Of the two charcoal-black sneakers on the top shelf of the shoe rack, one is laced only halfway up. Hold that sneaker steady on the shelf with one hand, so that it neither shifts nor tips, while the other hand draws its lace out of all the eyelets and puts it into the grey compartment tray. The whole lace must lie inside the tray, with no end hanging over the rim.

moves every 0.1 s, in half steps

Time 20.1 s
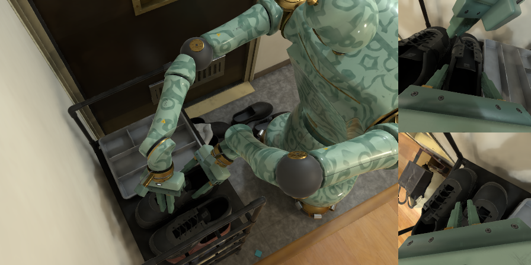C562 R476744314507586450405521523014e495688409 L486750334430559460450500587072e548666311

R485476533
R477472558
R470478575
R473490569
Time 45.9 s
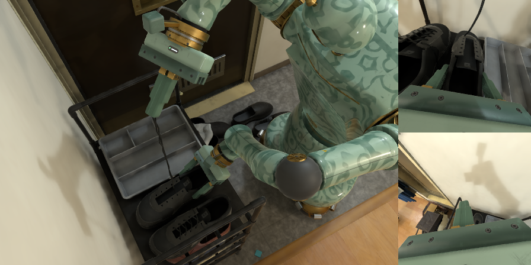C562 R480629324458562433415500553000e513629424 L487751334431561461450499587072e548667310

hold
hold
hold
hold
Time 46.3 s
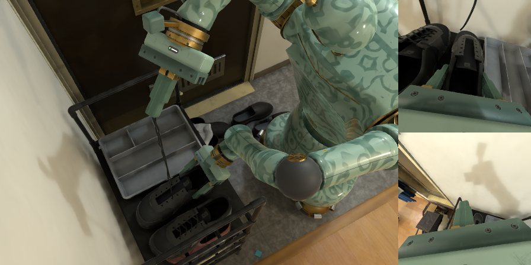C562 R480629324458562433415500553000e513629424 L487751334431561461450499587072e548667310

hold
hold
hold
hold
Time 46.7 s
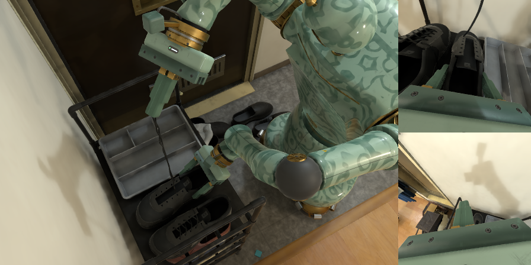C562 R480629324458562433415500553000e513629424 L487751334431561461450499587072e548667310

hold
hold
hold
hold
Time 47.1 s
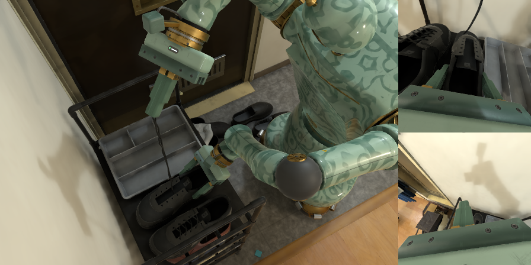C562 R480629324458562433415500553000e513629424 L487751334431561461450499587072e548667310

hold
hold
hold
hold
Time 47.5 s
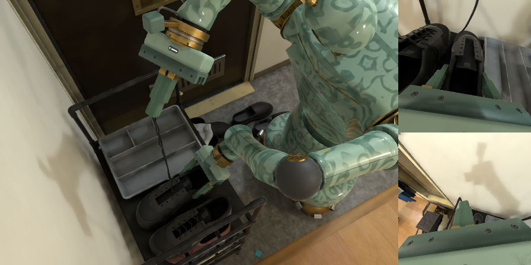C562 R480629324458562433415500553000e513629424 L487751334431561461450499587072e548667310

hold
hold
hold
hold
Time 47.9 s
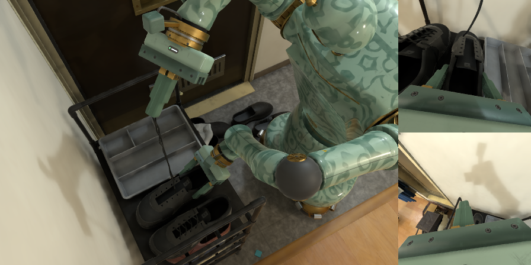C562 R480629324458562433415500553000e513629424 L487751334431561461450499587072e548667310

hold
hold
hold
hold
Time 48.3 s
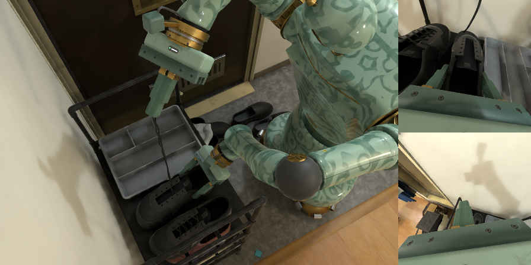C562 R480629324458562433415500553000e513629424 L487751334431561461450499587072e548667310

hold
hold
hold
hold
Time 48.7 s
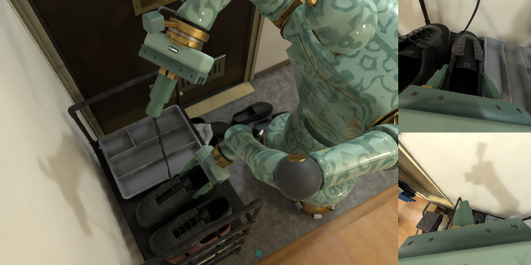C562 R480629324458562433415500553000e513629424 L487751334431561461450499587072e548667310

hold
hold
hold
hold
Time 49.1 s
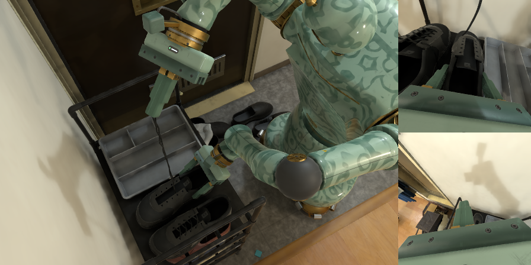C562 R480629324458562433415500553000e513629424 L487751334431561461450499587072e548667310

R491502509500504500500
R485502521500508500500
R474500538498512499500e485502533
R466502552497516501500e478504543
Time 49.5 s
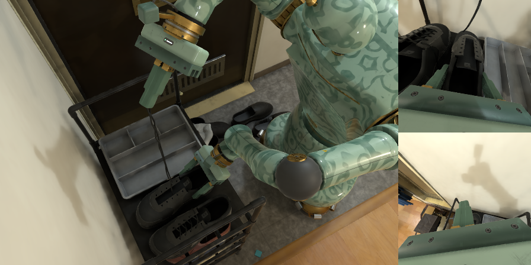C562 R476629331454561436419500559000e512629428 L487751334431561461450499587072e548667310

R459504562499520502500e474510545
R458502564499520502500e474514541
R458502564499520502500e478514543
R457502566499522502500e484512544
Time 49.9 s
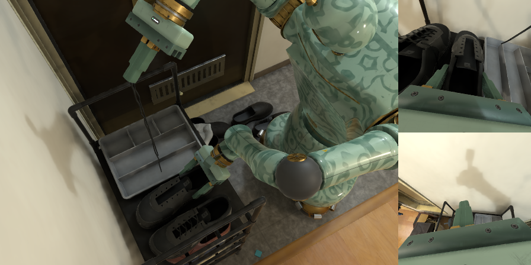C562 R467629345443559443429500570000e506632438 L487751334431561461450499587072e548667310

R459500567499522502500e486510540
R460502565497520501500e488510541
R460504565499520502500e495506545
R463510562499520502500e500500543
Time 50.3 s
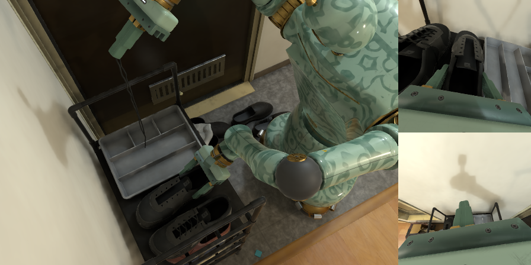C562 R459630360434557452441500581000e504634448 L487751334431561461450499587072e548667310

R476526551500518500500e499504542
R491548540502516501500e494510537
R504572527503514499500e490516533
R519588516504512497500
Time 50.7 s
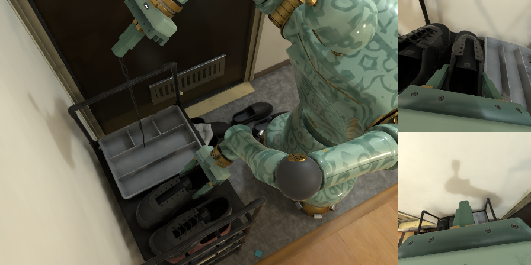C562 R458642368428557460451499587000e503636457 L487751334431561461450499587072e548667310

R525596513505510496500
R526598511505510498500
R524600510505510498500
R523598512505510496500
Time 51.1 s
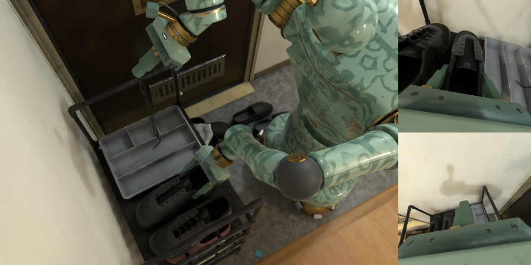C562 R463660371426559467457497590000e500641461 L487751334431561461450499587072e548667310

R525596513505510496500
R524598510504510497500
R513596505505510496500
R498594499507508495500e482524477
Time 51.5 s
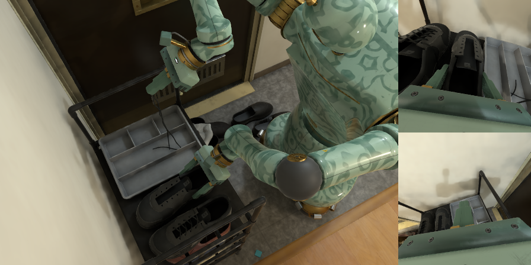C562 R468681373425561474464496593000e496646459 L487751334431561461450499587072e548667310

R479592489507504495500e482528470
R463588481506502492500
R454586476507502490500
R450584474506500492500
